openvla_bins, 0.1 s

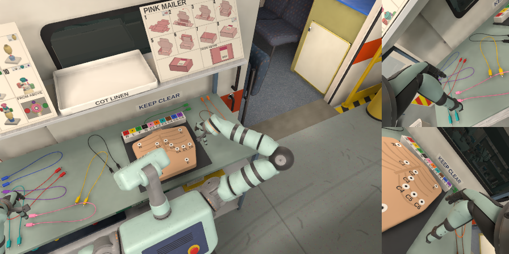R 50 44 1224, 2 65 76, -44 -68 58, 81, tips 13 -10 103, 18 89 104, 3 90 105. L -605 288 904, 5 60 80, 51 67 -54, 48, tips 13 4 105, 13 -78 107, 5 -36 63. Base. Camera 1096, -2 -65 -76

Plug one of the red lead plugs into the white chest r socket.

128 128 128 128 128 128 255 128 128 128 128 128 128 128 128 128 124 128 143 141 125 110 117 128 125 128 128 128 128 128 128 128 128 128 128
